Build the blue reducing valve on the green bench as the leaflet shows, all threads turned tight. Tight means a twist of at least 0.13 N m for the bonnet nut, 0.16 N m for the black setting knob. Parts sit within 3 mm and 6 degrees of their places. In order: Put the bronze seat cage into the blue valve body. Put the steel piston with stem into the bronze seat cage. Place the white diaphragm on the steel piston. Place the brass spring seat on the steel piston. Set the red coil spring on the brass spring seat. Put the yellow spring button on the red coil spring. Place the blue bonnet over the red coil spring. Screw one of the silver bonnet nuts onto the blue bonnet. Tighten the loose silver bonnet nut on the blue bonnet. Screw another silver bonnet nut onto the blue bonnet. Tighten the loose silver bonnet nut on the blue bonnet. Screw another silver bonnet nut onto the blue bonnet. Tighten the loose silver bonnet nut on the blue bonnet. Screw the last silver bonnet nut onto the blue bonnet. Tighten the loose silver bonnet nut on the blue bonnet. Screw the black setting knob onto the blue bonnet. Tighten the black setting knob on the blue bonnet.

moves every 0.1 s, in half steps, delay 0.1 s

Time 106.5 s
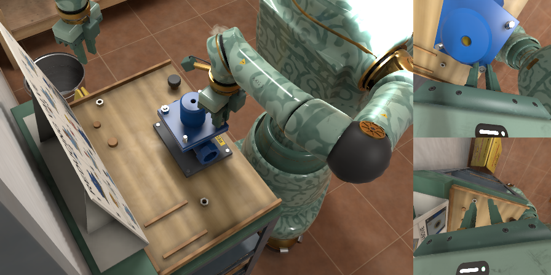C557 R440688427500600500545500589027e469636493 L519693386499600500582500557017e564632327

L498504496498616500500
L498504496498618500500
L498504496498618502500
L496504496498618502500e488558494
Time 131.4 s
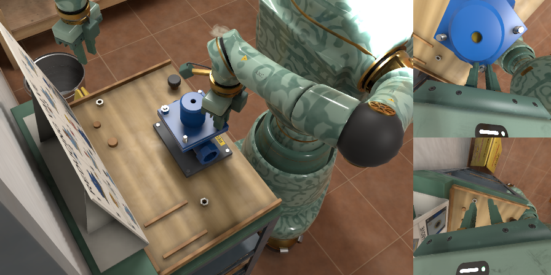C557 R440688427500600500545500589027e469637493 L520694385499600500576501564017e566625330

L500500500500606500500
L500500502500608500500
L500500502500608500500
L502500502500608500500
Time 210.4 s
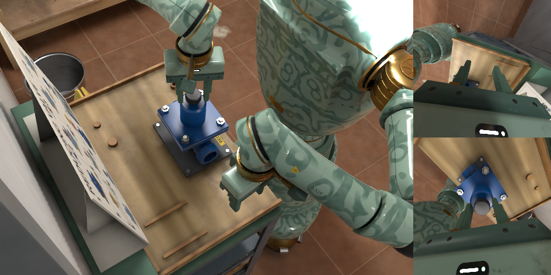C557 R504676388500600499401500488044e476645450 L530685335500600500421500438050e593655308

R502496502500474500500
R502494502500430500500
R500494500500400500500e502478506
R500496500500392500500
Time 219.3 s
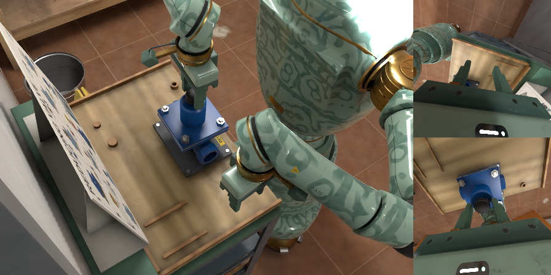C557 R504676388500600500428500569033e480624456 L530685335500600500421500438050e593655308

R500500502500478500467
R500500502500496500500
R500500502500508500500
R500500502500548500500
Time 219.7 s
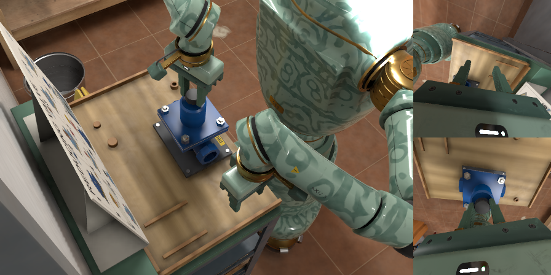C557 R504676388500600500421500562033e480624457 L530685335500600500421500438050e593655308

R500500502500592500500
R502500502500610500500
R502500502500614500500
R502500500500614500500
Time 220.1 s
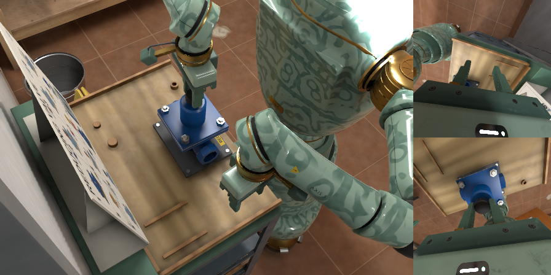C557 R504676388500600499478501597033e480625456 L530685335500600500421500438050e593655308

R502500500500614500500
R502500500500612500500
R502500500500614500500e494514498
R502500498500614500500
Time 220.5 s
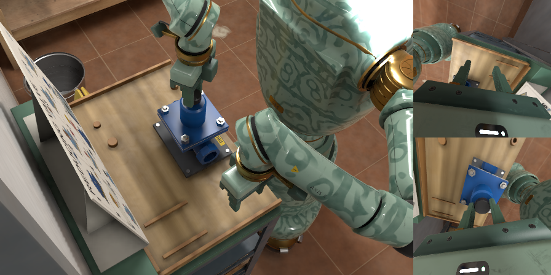C557 R504676388500600499560500580033e479627456 L530685335500600500421500438050e593655308

R502500498500614500500
R500500498500614500500
R500500498500614500500
R500500498500612500500e494520492
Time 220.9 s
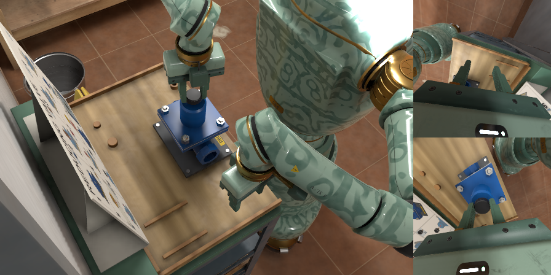C557 R504676388500600499600500505033e478629456 L530685335500600500421500438050e593655308

R500500498500614500500
R500500498500614500500
R498500498500614500500
R498500498500614500500
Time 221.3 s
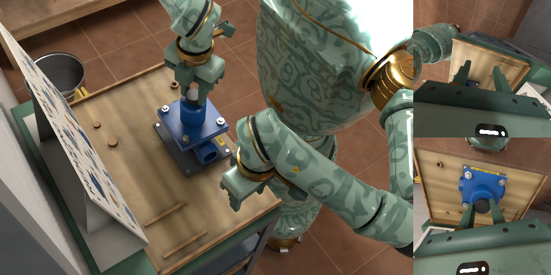C557 R505676388500600499569499427033e477633454 L530685335500600500421500438050e593655308

R498500498500614500500
R498500498500614500500
R498500500502614500500
R498500500502614500500e496524492
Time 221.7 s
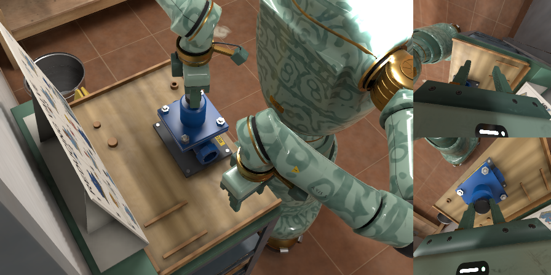C557 R505676388500600499489499401033e476637453 L530685335500600500421500438050e593655308

R498500500502614500500
R498500500500614500500
R498500502500614500500
R498500502502614500500
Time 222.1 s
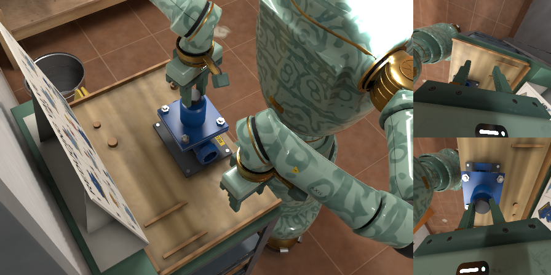C557 R504676388500600499412500453033e476642452 L530685335500600500421500438050e593655308

R500500502500606500510
R500500502500568500500
hold
hold
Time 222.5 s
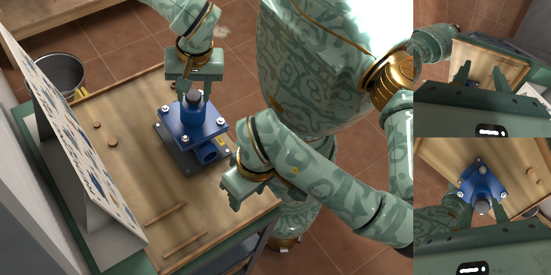C557 R504676388500600499400500503043e475645451 L530685335500600500421500438050e593655308

hold
hold
R500498500500500500500
hold
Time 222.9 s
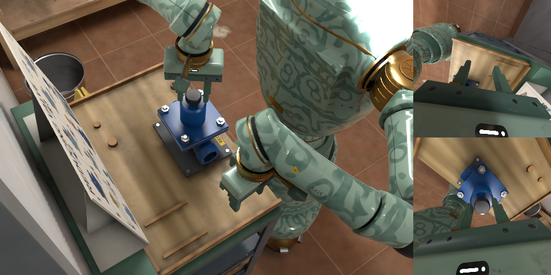C557 R504676388500600500400500503043e476644450 L530685335500600500421500438050e593655308

hold
R502500502500452500500
R502500502500404500500e500486508
R500498502500388500500
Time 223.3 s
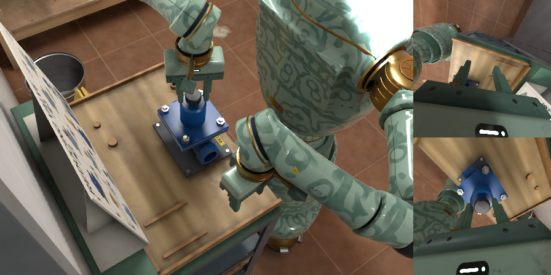C557 R504676388500600500405500468043e476643451 L530685335500600500421500438050e593655308

R500498500500386500500
R500500500498386500500
R500500502498386498500
R500498502500386498500
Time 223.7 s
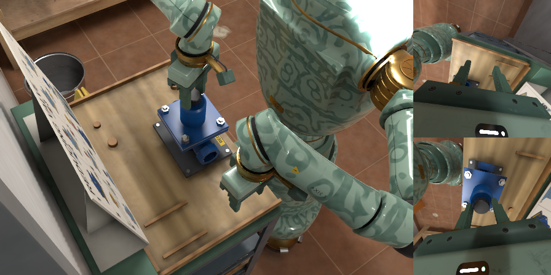C557 R504676388500600499464500407043e476638453 L530685335500600500421500438050e593655308

R502498500500388500500
R502498500498388500500e502486506
R500498500498386500500
R500500502500386500500
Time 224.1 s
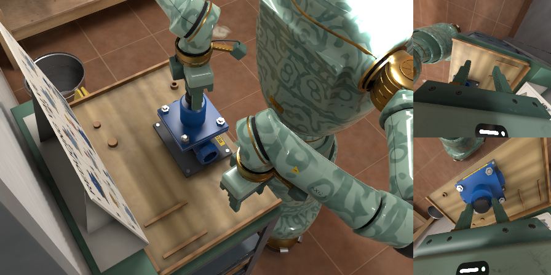C557 R504676388501600500549499413043e477634454 L530686335500600500421500438050e593655308

R502498502500388500500
R502498500498386500500
R500498500498388500500
R500500502500388500500
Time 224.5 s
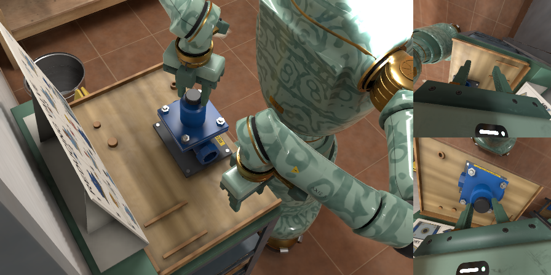C557 R504676388500600499598500480043e478630455 L530685335500600500421500438050e593655308

R500498502500386500500
R502498500500386500500
R500498500498386500500e500496504
R500498502500386498500
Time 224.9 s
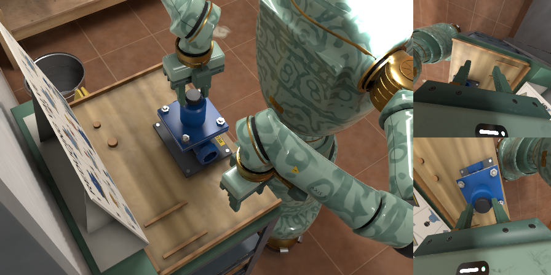C557 R504676388500600499578501562043e479627456 L530685335500600500421500438050e593655308

R502500502500388500500
R502500500498386500500
R500500500500386500500
R500498500500388500500
